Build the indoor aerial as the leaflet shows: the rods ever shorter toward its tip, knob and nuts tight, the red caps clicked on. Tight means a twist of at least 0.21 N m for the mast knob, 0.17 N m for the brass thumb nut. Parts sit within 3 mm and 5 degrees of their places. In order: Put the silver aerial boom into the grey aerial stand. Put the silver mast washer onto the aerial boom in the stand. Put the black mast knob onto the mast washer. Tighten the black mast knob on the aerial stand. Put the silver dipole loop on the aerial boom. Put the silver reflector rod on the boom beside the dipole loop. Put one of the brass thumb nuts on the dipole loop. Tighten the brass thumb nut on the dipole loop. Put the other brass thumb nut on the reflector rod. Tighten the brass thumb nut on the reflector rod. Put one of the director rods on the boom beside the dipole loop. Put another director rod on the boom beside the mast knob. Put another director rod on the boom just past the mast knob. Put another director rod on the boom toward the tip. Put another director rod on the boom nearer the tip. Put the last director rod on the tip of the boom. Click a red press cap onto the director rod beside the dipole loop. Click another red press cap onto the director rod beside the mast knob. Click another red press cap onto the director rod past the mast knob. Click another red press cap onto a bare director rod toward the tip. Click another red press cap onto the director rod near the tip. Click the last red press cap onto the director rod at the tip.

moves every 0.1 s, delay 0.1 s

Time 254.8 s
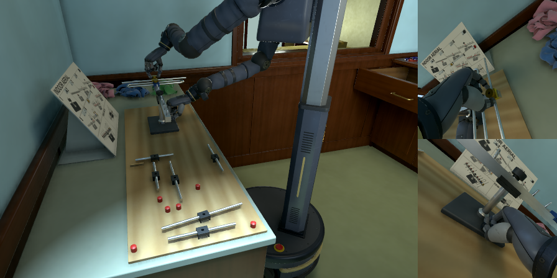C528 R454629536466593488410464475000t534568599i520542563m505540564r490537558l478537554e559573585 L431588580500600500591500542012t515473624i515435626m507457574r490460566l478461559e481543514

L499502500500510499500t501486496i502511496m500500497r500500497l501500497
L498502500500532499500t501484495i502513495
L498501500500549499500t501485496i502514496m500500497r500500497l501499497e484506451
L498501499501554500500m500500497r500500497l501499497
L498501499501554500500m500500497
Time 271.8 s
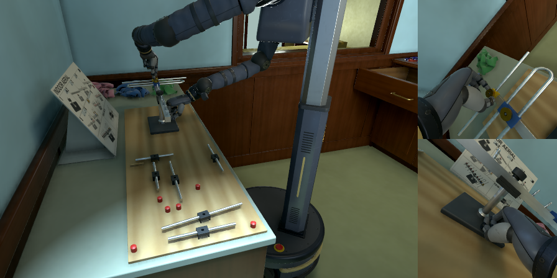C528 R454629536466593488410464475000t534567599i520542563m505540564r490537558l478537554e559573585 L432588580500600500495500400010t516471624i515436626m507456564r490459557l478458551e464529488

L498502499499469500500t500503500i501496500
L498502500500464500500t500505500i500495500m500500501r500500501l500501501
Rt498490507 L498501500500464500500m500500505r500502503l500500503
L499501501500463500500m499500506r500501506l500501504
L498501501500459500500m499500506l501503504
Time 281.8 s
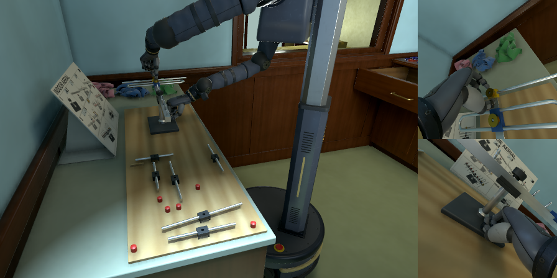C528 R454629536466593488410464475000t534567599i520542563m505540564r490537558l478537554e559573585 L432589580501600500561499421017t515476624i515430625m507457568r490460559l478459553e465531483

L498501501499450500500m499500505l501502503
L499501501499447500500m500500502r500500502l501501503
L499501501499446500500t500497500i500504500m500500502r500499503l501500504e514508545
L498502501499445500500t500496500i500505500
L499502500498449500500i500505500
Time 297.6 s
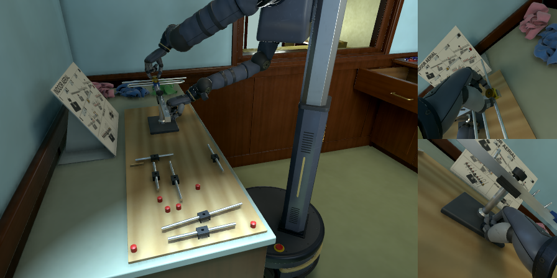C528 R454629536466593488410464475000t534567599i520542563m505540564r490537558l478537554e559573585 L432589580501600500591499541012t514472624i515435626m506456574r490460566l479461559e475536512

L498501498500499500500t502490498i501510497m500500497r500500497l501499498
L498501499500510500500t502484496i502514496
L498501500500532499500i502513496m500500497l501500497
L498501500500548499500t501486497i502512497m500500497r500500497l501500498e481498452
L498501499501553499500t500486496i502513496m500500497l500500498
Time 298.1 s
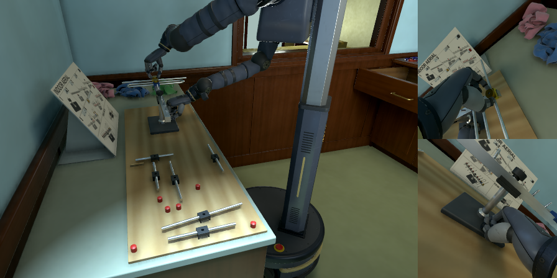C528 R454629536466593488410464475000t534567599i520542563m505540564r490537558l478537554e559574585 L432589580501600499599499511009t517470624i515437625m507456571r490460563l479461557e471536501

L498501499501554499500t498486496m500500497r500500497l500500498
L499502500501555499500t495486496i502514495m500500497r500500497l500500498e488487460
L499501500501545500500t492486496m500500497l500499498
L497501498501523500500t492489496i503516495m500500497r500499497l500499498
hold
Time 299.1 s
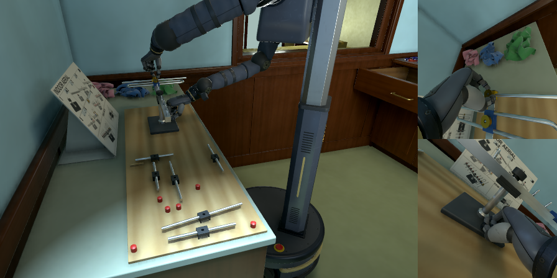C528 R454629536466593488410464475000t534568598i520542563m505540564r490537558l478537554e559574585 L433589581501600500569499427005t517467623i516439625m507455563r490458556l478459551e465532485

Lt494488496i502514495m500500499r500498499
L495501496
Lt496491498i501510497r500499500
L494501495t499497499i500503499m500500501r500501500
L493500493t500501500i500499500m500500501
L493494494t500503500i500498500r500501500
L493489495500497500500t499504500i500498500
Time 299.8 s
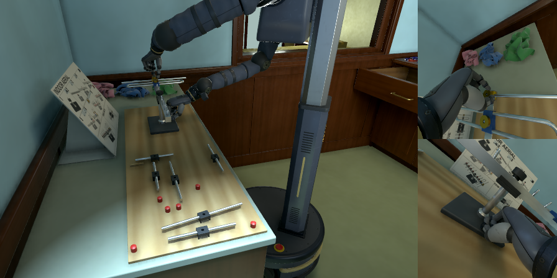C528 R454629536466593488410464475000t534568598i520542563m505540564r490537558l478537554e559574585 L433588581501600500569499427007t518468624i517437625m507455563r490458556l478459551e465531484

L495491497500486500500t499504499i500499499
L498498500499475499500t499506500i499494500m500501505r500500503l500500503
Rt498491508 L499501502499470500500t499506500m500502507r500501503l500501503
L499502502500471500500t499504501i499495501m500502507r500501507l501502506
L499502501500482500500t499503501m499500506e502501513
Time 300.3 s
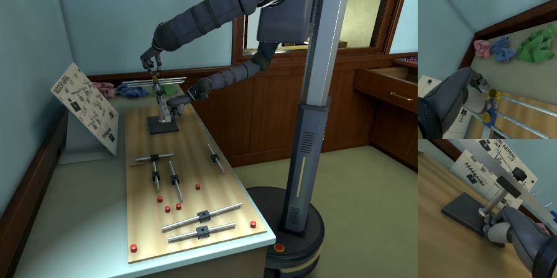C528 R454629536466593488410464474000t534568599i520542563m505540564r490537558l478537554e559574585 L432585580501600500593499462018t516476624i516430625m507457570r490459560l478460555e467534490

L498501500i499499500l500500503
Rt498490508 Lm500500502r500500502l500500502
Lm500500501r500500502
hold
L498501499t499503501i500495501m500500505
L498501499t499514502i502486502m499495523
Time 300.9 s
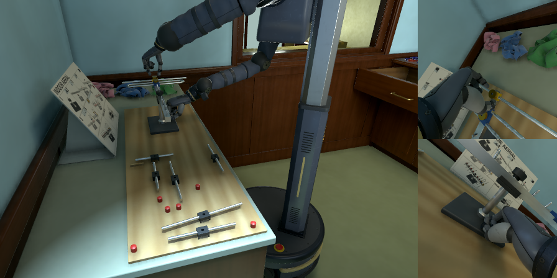C528 R454629536466593488410464475000t534568599i520542563m505540564r490537558l478537554e559574585 L432585580501600500594499467021t515479625i515428626m506457575r490459565l478461559e467533491

Lt500525500i505475500m498473543
Lt500527498i505473498m498451544l500500501
R502515504 Lt500521497i506483498m501444526r500501501
Li505491498m502468507
Rt499490508 Li503496499m502482500
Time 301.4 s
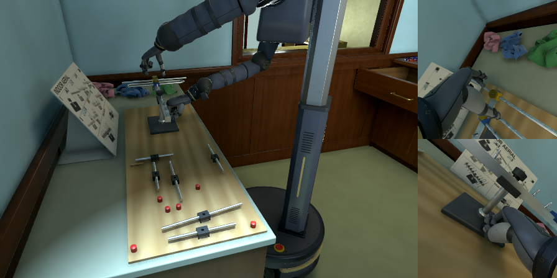C528 R454629536466593488410464475000t534568599i520542563m505540564r490537558l478537554e559574585 L432585580501600500594499467094t515510624i522397625m505404626r490460566l478461560e467533491

hold
L498502500t500497501i500507501m500505500
L499505501500499500500t500488501i500512501m500511499
L499509501t500485501i500513500m500511499
L499510501t500488500i500511500m500512500
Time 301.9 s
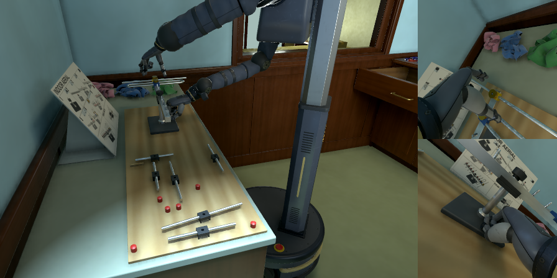C528 R454629536466593488410464475000t534568599i520542563m505540564r490537558l478537554e559574585 L432586580501600500595499468085t515504625i524404626m506404625r490460566l478461560e467534491

L499508501t500489500i500512500m500513501
L499505500t500487500i500513500m500512500
L498503500t500487500i500512500m500512500
Lt500489500i500512500m500512500
Lt500491500i500512500m500512500
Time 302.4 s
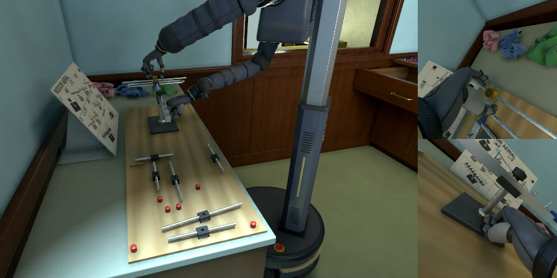C528 R454629536466593488410464474000t534568599i520542563m505540564r490537558l478537554e559574585 L432589580501600500595499468043t515483624i524425625m506425625r490460566l478461560e468535492

Rt498490508 Lt500491500i500512500m500512500
Lt500490500i500511500m500512500
Lt500489500i500505500m500505500
Lt500496500i500501500m500501500
L499502500500500500500t501495498i499504498m500504498r500499499l501500499
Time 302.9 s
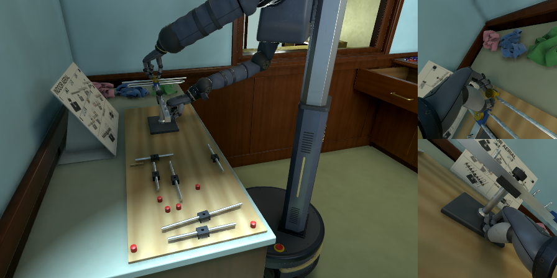C528 R454629536466593488410464474000t534567599i520542563m505540564r490537558l478537554e559574585 L432589580500600500595500468019t515471625i524437626m506437626r490460566l478461560e468535492

Lt502484494i498511496m500510495r500500497l501500497
Lt503473489i498516494m499515493
Lt503475490r500500497l501500497
Lt503473489i497517494m499516493r500500497l501500497
L498500500500502500500
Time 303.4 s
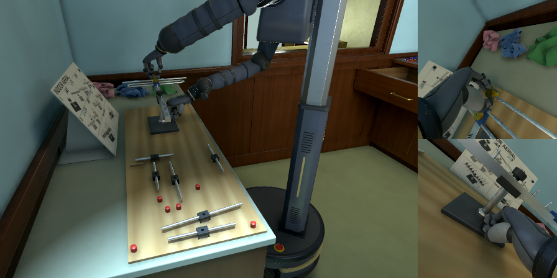C528 R454629536466593488410464474000t534567599i520542563m505540564r490537558l478537554e559574585 L432589580500600500595500468016t515469624i524438625m505438625r491460563l479461556e468535492

L498500500500510500500r500500497l500500498
L498501499500518499500m500515494r499500497l500500498
L499501499500522499500
L499501500500523500500t503476491i498516495m500511495r500499498l500499498
L499501501501523500500t502474489i498518493m500511494r500499498
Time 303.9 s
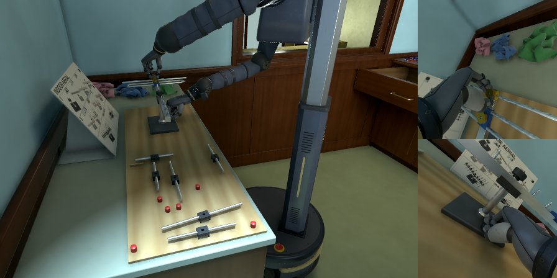C528 R454629536466593488410464474000t534567599i520542563m505540564r490537558l478537554e559574585 L432589580500600499580500440015t517469624i523437626m505441625r490460558l479460553e466533486

L500501501501523499500t500475490i498518493m500510495
L500501501500523499500t498476491i497517494r500499499l500499499e495489493
L499500501500523499500t496477491
L500500501500523500500
L500501501501523500500t494478491m501507496r499499499l500499499
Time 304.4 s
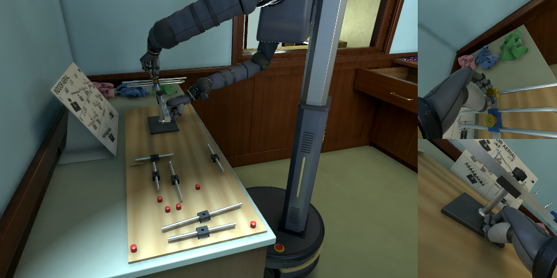C528 R454629536466593488410464474000t534567599i520542563m505540564r490537558l478537554e559573585 L432589580500600499551499414013t521468623i523437626m505443624r490459557l478459551e464528482

R503514504 L500500501501523499500t492478491m501506497
Rt498491508 L501500501500522499500
L501500502500514499500t490479492i498519493r500498500
L501500502500506499500
hold
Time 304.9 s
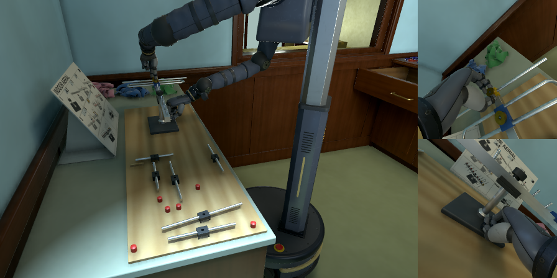C528 R454629536466593488410465474000t534567599i520542563m505540564r490537558l478537554e559573585 L431589580500600500520500402013t521468623i524437626m505443624r490457556l478458551e464527483

L502500501500501500500t488479491i497517493m501504498
Li497517494
Lt487479492
L499501500500500500500t488477491i497518494
Lt501482494i497519493m500504498
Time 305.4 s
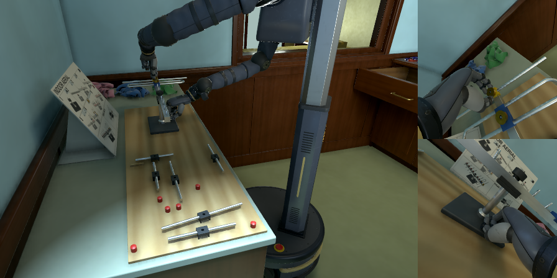C528 R454629536466593488410465474000t534567599i520542563m505540564r490537558l478537554e560573585 L431589580500600501520501402006t506462621i524437626m506444623r490456556l478458550e464528483

Lt513486495i497518494m499510496
Rt498491508
R502514504 Lt512487496i497516495
L503502499499501499500t510492498i497513496m500504498r500501501l500501501
L504502500t507506502i498502498m501493500r500502504l501502505
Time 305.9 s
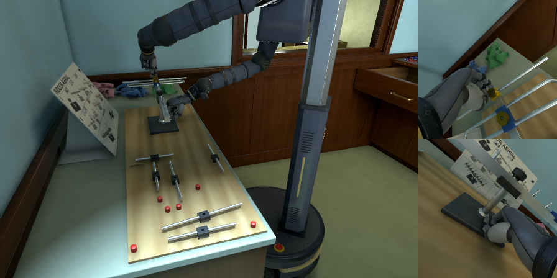C528 R454629536466593488410465475000t534567599i520542563m505540564r490537558l478537554e559573585 L431589580499600501520501402000t505457619i525439626m505447623r490457556l478458550e464527483

Lt505518504i499491499m501488501r500502506l501503506
L503502500499499499500t505520504i499490499m500486501r500502508l501502506
L503503500499487499500t508519504i500490500m500485502l500501504e504509497
L500503500499472499500t509510502i500496500m500492501r500501503l500500503e510521496
L498502500499463499500t505502501m500497501r500500501e515529500
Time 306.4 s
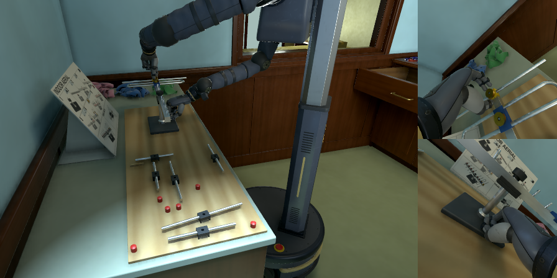C528 R454629536466593489410464474000t534567599i520542563m505540564r490537558l478537554e559573585 L432589580500600500533500405035t512479624i524428625m506429625r490460565l479461558e466532483

L497501500500458500500t502498500i500501500r500500501
L497501500500455501500m500501500
L498500501499454501500
L498500501499463501500
L498501500500481501500
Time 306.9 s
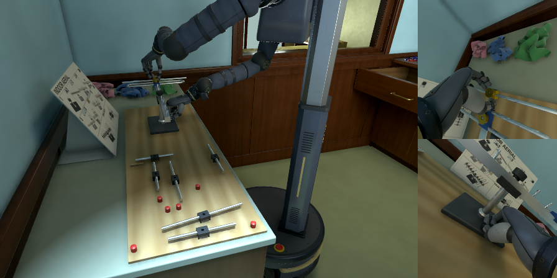C528 R454629536466593489410464474000t534567599i520542563m505540564r490537558l478537554e559573585 L432589580500600500593500462035t515478624i524428625m506428625r490460566l479461559e472542491

Rt498491507
R502515504 L498502499499499500500
hold
hold
hold
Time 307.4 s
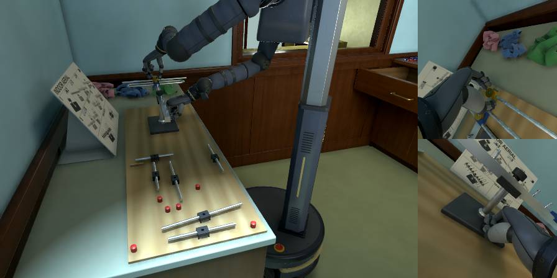C528 R454629536466593488410464474000t534567599i520542563m505540564r490537558l478537554e559573585 L432589580500600500594500467035t515478624i524428625m506429625r490460566l479461559e472542492

L499501500500500499500t500496500i500504500m500504500
Lt500488500i500512500m500512500
L498501500t500491500i500509500m500509500
Lt500492498i499504499m500504498r500500499l500500499
Lt501484494i498506497m500507496r500500497l501500498
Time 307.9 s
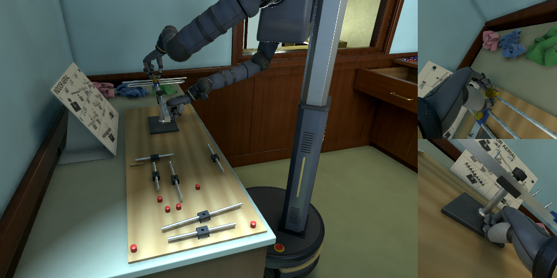C528 R454629536466593488410464474000t534567599i520542563m505540564r490537558l478537554e559573585 L432589580500600500594500467019t515470625i524437626m506436626r490460566l479461559e472542492

Lt503474489i498512495m499512494l501500497
L498501500500502500500t503474489i498513495m499514494r500500497
Rt499491508 L498500500500510500500t501481494i499510497m500511496r500500497l501500497
L498500500500518500500t501483494r500500497
L498500500500522500500t500483494m500510496r500500497l500499498
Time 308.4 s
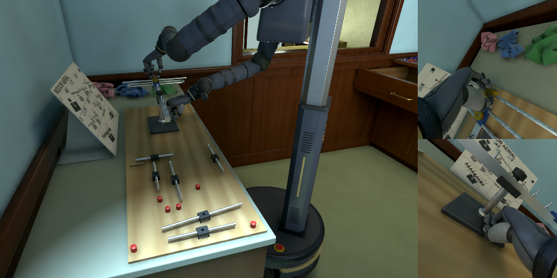C528 R454629536466593488410464474000t534567599i520542563m505540564r490537558l478537554e559573585 L432589580500600500590500457016t517468624i524437625m506437625r490460562l479461555e472541489

L498501500500523499500t499481493i498510497r500500497l500500498
L498501501501523499500t497478491i498512496m500510495l500500498
L498501501501523499500t496475490i498514496m500511496r500499498l500499498
Rt498491507 L499500501500523500500t495473489i498514495m500510496r500499498
L498500500500523500500t494474489m500511495
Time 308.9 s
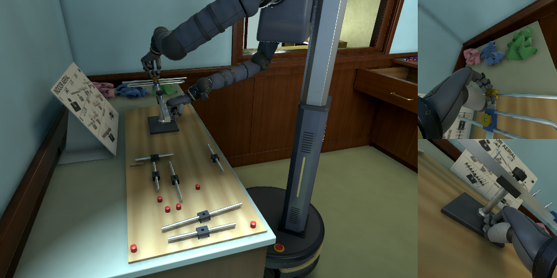C528 R454629536466593488410464474000t534567599i520542563m505540564r490537558l478537554e559573585 L432589580500600500564499423014t521467623i524439625m506438625r490460558l479460552e469538484

L498501500501523499500i498511496m500512494r499499499l500499499
L498501500501521499500
L499500501500514500500t493474489m501511496r500499499l500499499
hold
Lt492475489i497514495m501510496r500498499
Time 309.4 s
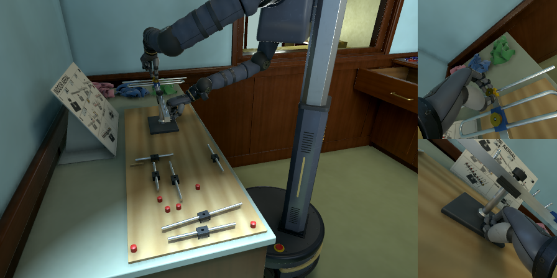C528 R454629536466593488410464474000t534567599i520542563m505540564r490537558l478537554e559573585 L432589580500600500536500407014t520467624i525437625m506439624r490458556l478458551e467535483

hold
L498501500500500500500
hold
Lt491474489
L499501501
Lt493478491i498512496m500508496
Lt497490497i499505499m500503499
L500501502500502499500t501500500i500499500m500499500
Lt501502500i500498500m500498500
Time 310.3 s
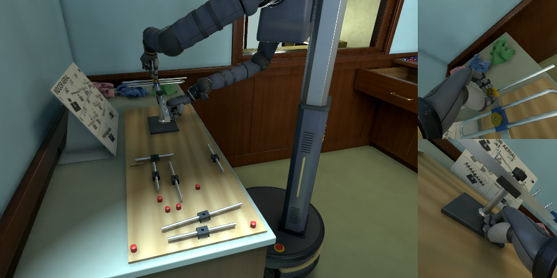C528 R454629536466593488410464474000t534567599i520542563m505540564r490537558l478537554e559573585 L432589580500600500535500406016t519468624i524436625m505439625r490457556l478458551e467535483

L500501502500500499500t500502500i500497500m500497500
L499498500t500503500i500496500m500497500
L498493499t498507500i500494500m501492500r500502504l500501503
L497489499t497507500r500501503
L498487500t497505500r500502507l501502506
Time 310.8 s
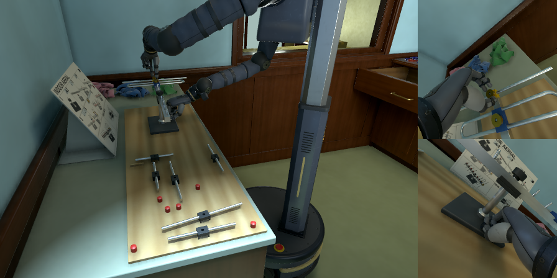C528 R454629536466593488410464474000t534567599i520542563m505540564r490537558l478537554e559573585 L432586580500600500535500406029t518475624i524430625m506431625r490458558l478459552e467534483

L498487500t498502500r500500504l500501504
Rt498491508 L498488501i499500500r500500504l500500503
L498493501t499500500r500500502l500500502
L498499500r500500502
hold
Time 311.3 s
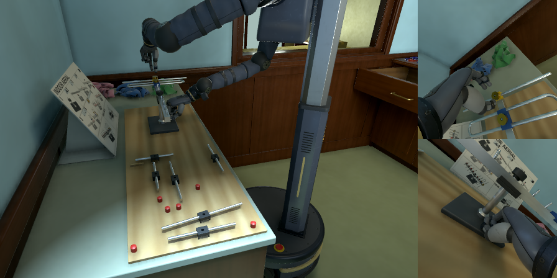C528 R454629536466593488410464474000t534567599i520542563m505540564r490537558l478537554e559573585 L432580580500600500535500406034t515478624i523429625m506428625r490459564l478460558e466532482

Lr500501501l501500501
Lr500501501
hold
Lr500500501
L497502500
hold
L498501500l500501501
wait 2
Li500499500
Lt499506501i499492502m500507497
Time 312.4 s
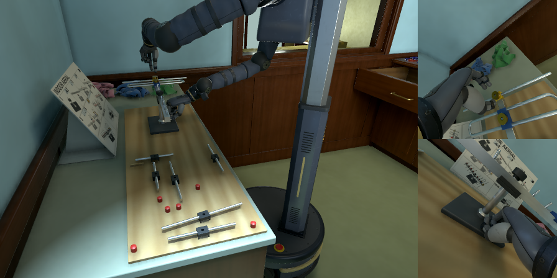C528 R454629536466593488410464474000t534567599i520542563m505540564r490537558l478537554e559573585 L432580580500600500535500406034t515478624i523429625m506428625r490460566l479461560e466532482

Lt499518502i496480502m499521482
Lt500525501i495475500m499525465
Lt501525498i495478497m500518459
Lt500518497i495485497m501507473
Lm501502485
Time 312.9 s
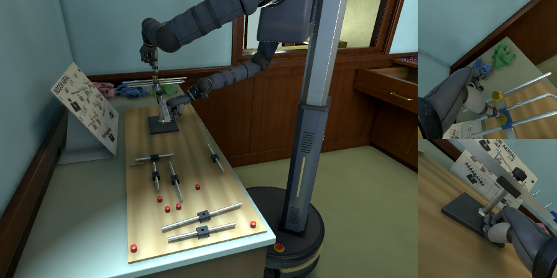C528 R454629536466593488410464474000t534567599i520542563m505540564r490537558l478537554e559573585 L432580580500600500535500406069t515510624i516396624m506456579r490460566l479461560e466532482

Lt500505499
Lm500500496
hold
hold
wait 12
Le502504501
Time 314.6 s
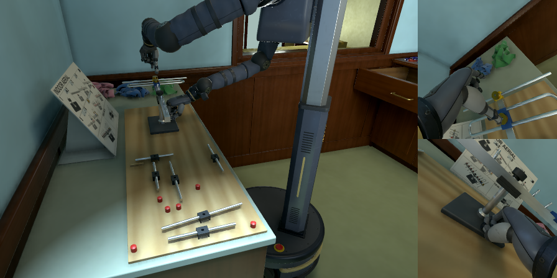C528 R454629536466593488410464474000t534567599i520542563m505540564r490537558l478537554e559573585 L432580580500600500535500406072t515512623i515395624m506456574r490460566l479461560e466532482

Le507514504
Le512521507
Le514522508
Le515522510
Le516521511
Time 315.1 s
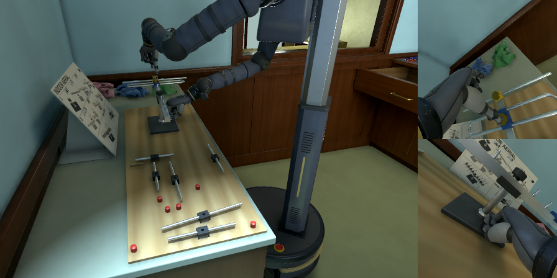C528 R454629536466593488410464474000t534567599i520542563m505540564r490537558l478537554e559573585 L432580580501600500535500406072t515512623i515395624m506456574r490460566l479461560e472542486

Le516520513
Le517518515
Le514514513
hold
hold
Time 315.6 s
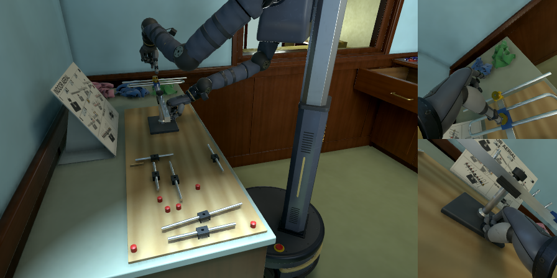C528 R454629536466593488410464474000t534567599i520542563m505540564r490537558l478537554e559573585 L432580580501600500535500406072t515512623i515395624m506456574r490460566l479461560e479550492

hold
L499491496t500493502i500511502
L501483489t500486502i500517502
L506487474t500486501i500516501
L511496459t500490500i500511500
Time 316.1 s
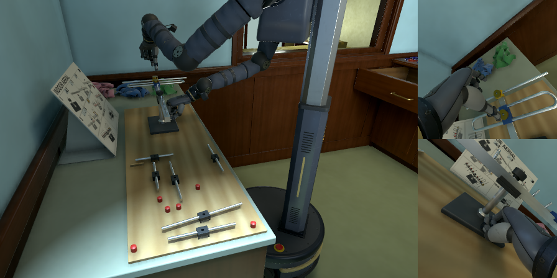C528 R454629536466593488410464474000t534567599i520542563m505540564r490537558l478537554e559573585 L434575574500600500536500407053t515502625i515411626m506456574r490459566l479461560e479551486

L513500451i500510500
L513501449i500511500
L514502450t500498498i500511500
L514502450t500492500i500505500
L514502449t500489500i500504500e520501453
